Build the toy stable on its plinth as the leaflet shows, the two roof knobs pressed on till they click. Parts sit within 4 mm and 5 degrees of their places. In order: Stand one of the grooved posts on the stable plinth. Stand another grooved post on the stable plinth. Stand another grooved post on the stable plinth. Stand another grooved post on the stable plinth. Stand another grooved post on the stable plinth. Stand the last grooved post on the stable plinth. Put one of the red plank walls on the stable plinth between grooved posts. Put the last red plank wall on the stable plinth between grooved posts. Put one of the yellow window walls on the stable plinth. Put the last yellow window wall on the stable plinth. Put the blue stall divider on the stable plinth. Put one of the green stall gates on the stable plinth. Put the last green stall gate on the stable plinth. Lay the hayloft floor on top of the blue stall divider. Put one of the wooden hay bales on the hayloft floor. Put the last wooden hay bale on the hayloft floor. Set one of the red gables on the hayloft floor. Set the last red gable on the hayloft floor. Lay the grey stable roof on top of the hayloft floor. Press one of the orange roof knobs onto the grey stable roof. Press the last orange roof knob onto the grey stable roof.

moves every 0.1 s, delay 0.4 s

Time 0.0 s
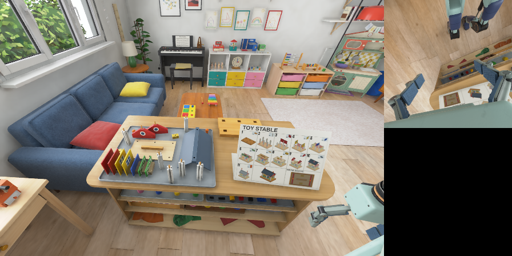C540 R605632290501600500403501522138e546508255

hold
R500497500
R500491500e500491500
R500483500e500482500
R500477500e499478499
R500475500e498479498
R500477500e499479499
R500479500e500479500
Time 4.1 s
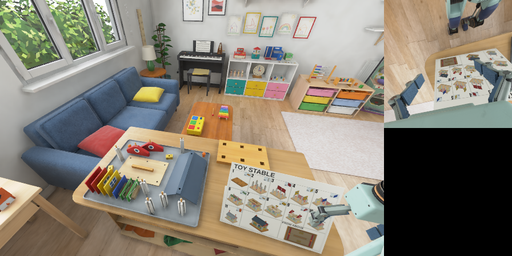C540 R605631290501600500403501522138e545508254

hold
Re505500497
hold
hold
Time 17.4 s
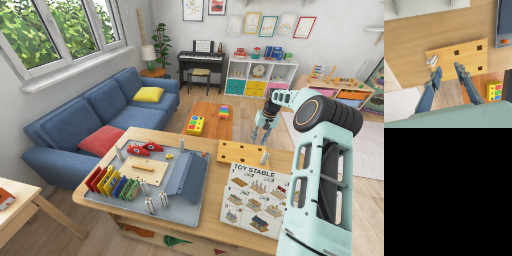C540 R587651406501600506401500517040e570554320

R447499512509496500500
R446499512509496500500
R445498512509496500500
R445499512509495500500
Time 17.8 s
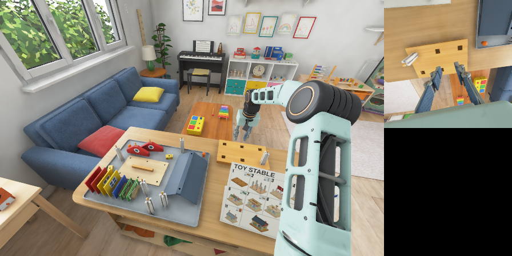C540 R563650411503598519400501510040e560546318

R447499512508495500500
R447499511506495500500
R446499512503496500500
R446500512501496500500e477512510
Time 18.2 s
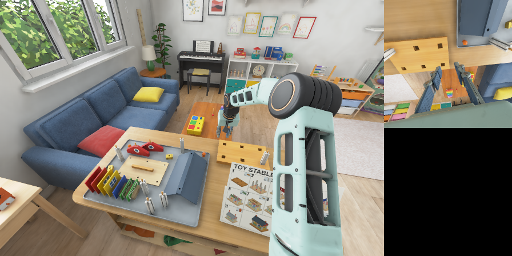C540 R539649416501595532400500504040e549541318

R446501512500495500500
R449507511500496500500
R453514509501496501500
R465522507501497501500
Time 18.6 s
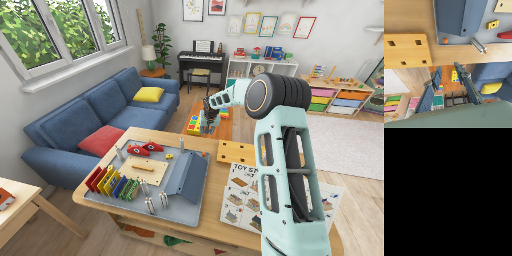C540 R516649422499592540400500497040e536542320

R480525505501498500500
R491521502
R496513500
hold
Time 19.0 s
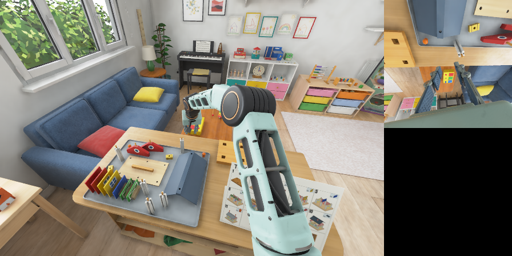C540 R493652426496592540400500491040e526551325

hold
hold
hold
B500503500
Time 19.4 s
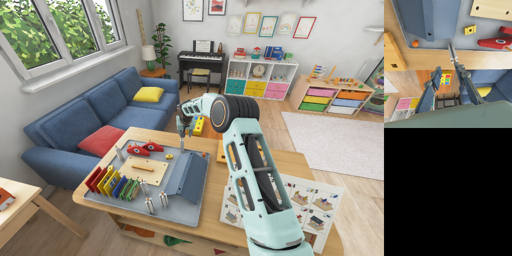C540 R487661428496591541401500489040e522557328

R500501500 B501509500
B502516501
B502519501
B502515500
hold
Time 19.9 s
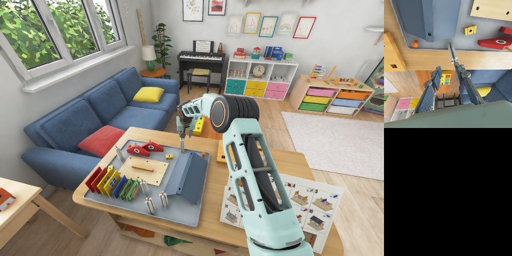C540 R487661428496591541401500489040e521557328

R502499500
hold
hold
hold
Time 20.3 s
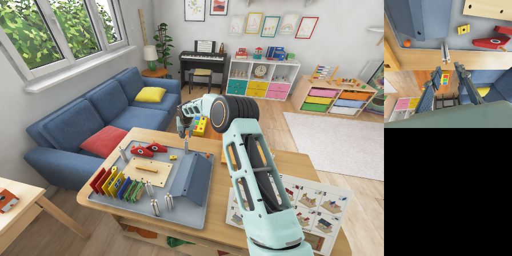C540 R487661427496591541401500489040e522557328

hold
R501505500500499500500
R501511500
R501518500
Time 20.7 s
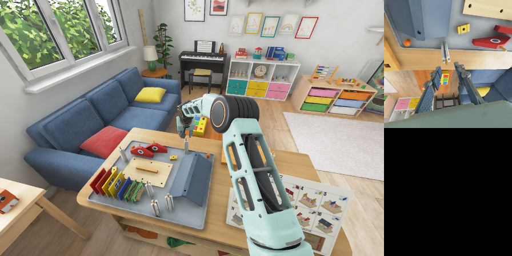C540 R487661428496591541401500489040e522557328

R500521500
R500523500
R500521500
R500515500
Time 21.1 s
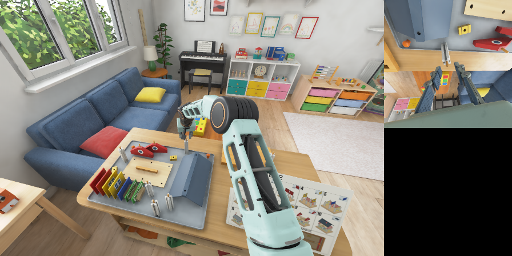C540 R488664428495591541401500488040e522559328

R500509500
R500504500
hold
hold
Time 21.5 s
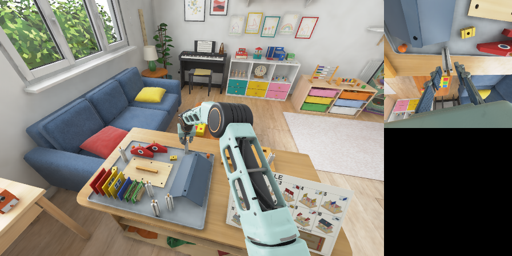C540 R488674428495591540401500488040e521564330

R500500500499500500474
hold
hold
hold
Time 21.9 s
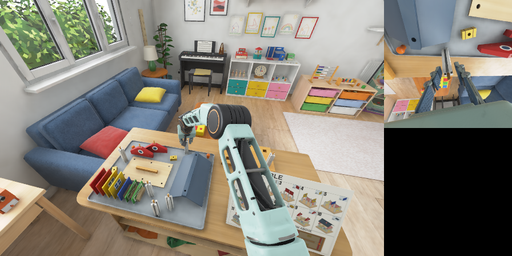C540 R488675428495591541401500488040e520565331

hold
hold
hold
hold
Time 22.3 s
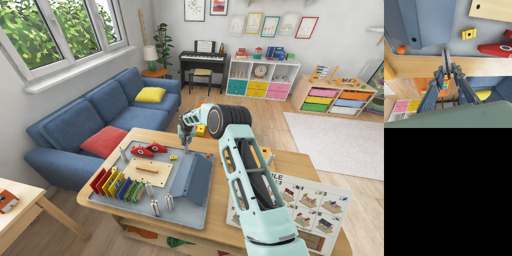C540 R488675428495592540401500488023e520566331

R501493500
R503485500
R512476500500501500500
R523472501500502500500
R537477502500503500500
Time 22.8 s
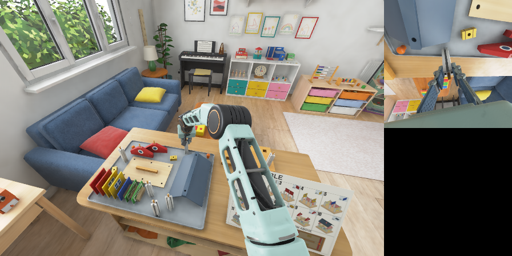C540 R488675428495592540401500488023e520566331

R547485502500504500500
R553493502500505501500
R553496502500505500500
R553497503499505500500
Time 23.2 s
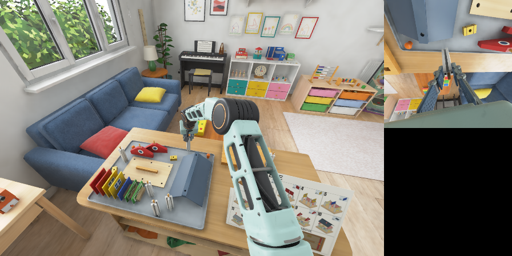C540 R493666428496591540401500489023e524559329

R552497503500505500500
R554497503500505500500
R553497502500505500500
R553497502500504499500
